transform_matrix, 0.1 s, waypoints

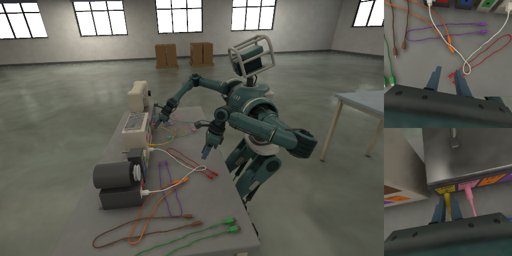R 616 -197 54, 61 1 -79, 1 -100 0, 12. L 358 370 169, 37 -6 -93, -18 -98 0, 33. Base. Camera 479 1109 672, -8 -89 -45, -99 11 -3
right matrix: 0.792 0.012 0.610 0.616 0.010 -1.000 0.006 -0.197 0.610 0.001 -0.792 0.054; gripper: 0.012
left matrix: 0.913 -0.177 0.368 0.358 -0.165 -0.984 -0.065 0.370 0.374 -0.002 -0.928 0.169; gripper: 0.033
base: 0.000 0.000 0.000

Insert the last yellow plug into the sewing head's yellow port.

right matrix: 0.786 0.001 0.619 0.629 0.000 -1.000 0.002 -0.198 0.619 -0.002 -0.786 0.054; gripper: 0.000
left matrix: 0.912 -0.174 0.372 0.358 -0.160 -0.985 -0.069 0.370 0.378 0.003 -0.926 0.169
